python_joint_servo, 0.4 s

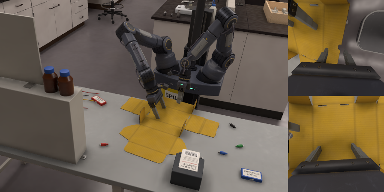R joints 18 57 38 91 -38 45 -56, 511 -46 18, 0 43 -90, 100 -1 0, 100. L joints -32 40 3 125 -70 31 8, 371 26 30, 31 1 -95, -95 0 -31, 50. Torso joints 471. Base. Camera 1730 268 893, -80 -28 -53, -36 93 5
right.servo_j([0.315, 0.987, 0.666, 1.596, -0.664, 0.778, -0.970])
right.gripper.move(0.100)
left.servo_j([-0.566, 0.692, 0.060, 2.185, -1.229, 0.537, 0.145])
left.gripper.move(0.050)
torso.move(0.471)
base.move(0.000, 0.000, 0.000)

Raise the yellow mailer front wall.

right.servo_j([0.311, 1.006, 0.650, 1.599, -0.679, 0.766, -0.972])
left.servo_j([-0.355, 0.670, 0.227, 1.945, -0.867, 0.753, -0.352])
torso.move(0.470)
base.move(0.000, 0.000, -0.001)
